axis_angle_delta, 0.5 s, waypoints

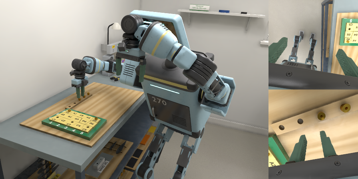R 251 -564 919, 0 2 -100, -99 -17 0, 31. L 430 -35 1225, 1 0 -100, 0 -100 0, 110. Base. Camera 1132 492 1513, -76 -54 -37, -60 80 6

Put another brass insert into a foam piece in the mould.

right position: -2.0 -3.7 -0.5; rotation: -0.98 0.21 0.00 0.6
left position: 0.0 0.0 0.0
base: 0.0 0.0 0.0
